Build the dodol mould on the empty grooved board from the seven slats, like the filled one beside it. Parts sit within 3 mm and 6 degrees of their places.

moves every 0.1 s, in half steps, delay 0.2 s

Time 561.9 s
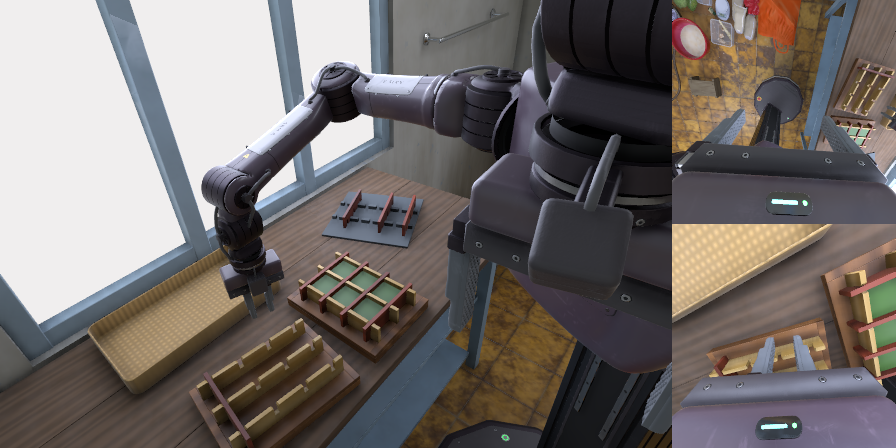C534 R445654399499600500590500543027e496557445 L525560289500600500425500566110e585497242

R548498612500520498500
R548498610500520498500
R548498610500520500500
R548498612500520500500
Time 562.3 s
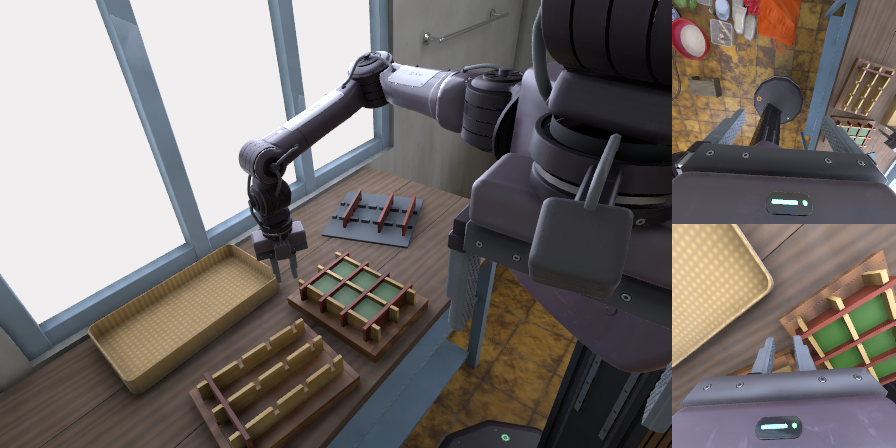C534 R455654424500600500596500528027e514558460 L525560289500600499425500566110e585497242

R550498612502522500500
R548498610502522500500
R548498610500520500500
R548498610500520500500e555506509
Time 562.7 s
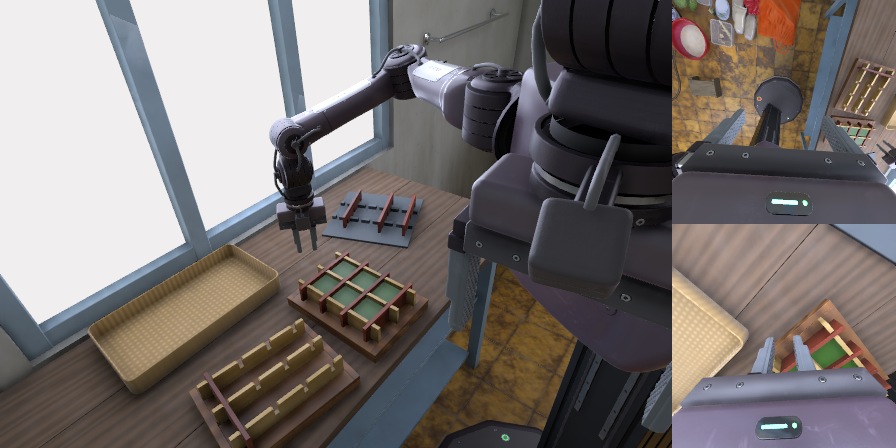C534 R467654452500600500599500510027e536558469 L525560289500600499425500566110e585497242

R548498612500520500500e546508506
R548498610500520500500e540504503
R548498612502520500500
R550500612502522500500
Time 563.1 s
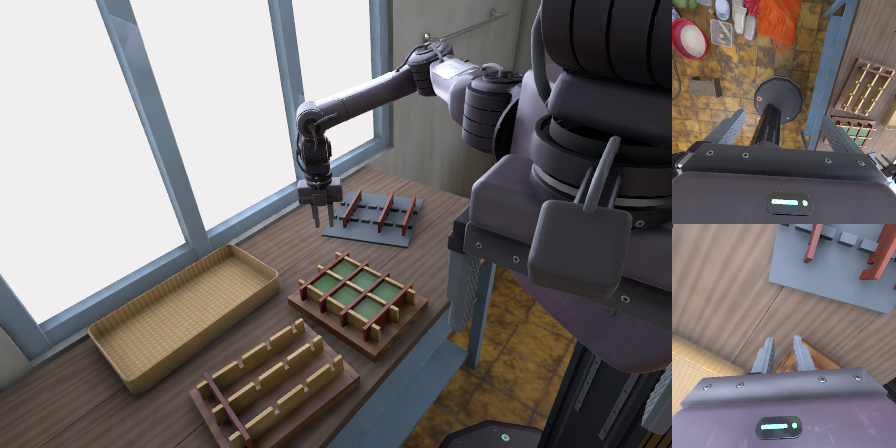C534 R476654474500600500600500496027e545559471 L525560289500600499425501566110e585497242

R548498610500522500500
R548500610500520500500
R547502607502520500500
R543508596502518500500
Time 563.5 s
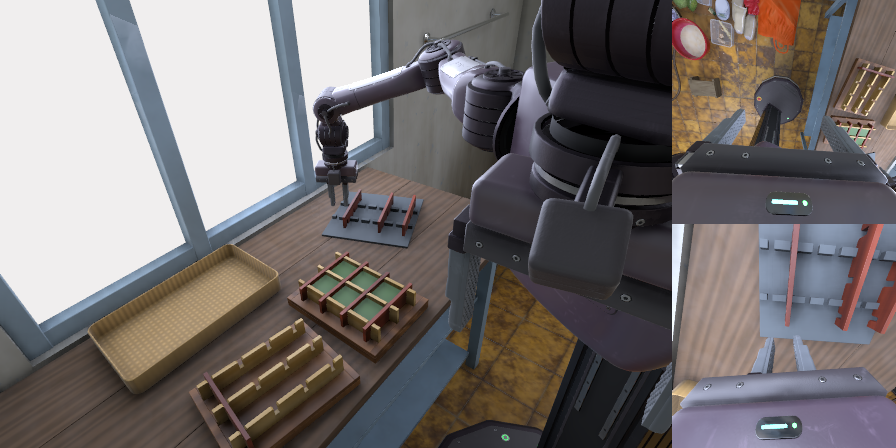C534 R487654500500600499598500480027e549558471 L525560289500600499425500566110e585497242

R535512579502514500500
R524514553502508500500
R513514529
hold
